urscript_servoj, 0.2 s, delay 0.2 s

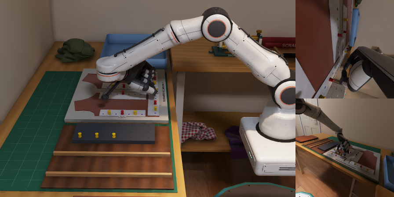R joints 4 44 77 -94 129 20, 524 -203 59, -82 -11 -56, 13 -99 0, 0, tips 25 52 155, 26 78 156, 9 63 90, -14 61 80, -31 60 72. Torso joints 347. Base. Camera 562 1293 785, 0 -89 -46, -100 0 1
servoj([0.0690, 0.7669, 1.3446, -1.6486, 2.2558, 0.3541])
rq_move(255)
set_thumb([0.025, 0.052, 0.155])
set_index([0.026, 0.078, 0.156])
set_middle([0.009, 0.063, 0.090])
set_ring([-0.014, 0.061, 0.080])
set_little([-0.031, 0.060, 0.072])
set_torso([0.347])
set_base([0.000, 0.000, 0.0000])

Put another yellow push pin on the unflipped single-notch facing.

servoj([0.1249, 0.8877, 1.1691, -1.7528, 2.5210, 0.2140])
set_thumb([0.026, 0.062, 0.151])
set_index([0.028, 0.068, 0.151])
set_ring([-0.014, 0.061, 0.079])
set_little([-0.030, 0.060, 0.072])
set_base([0.000, 0.000, 0.0001])
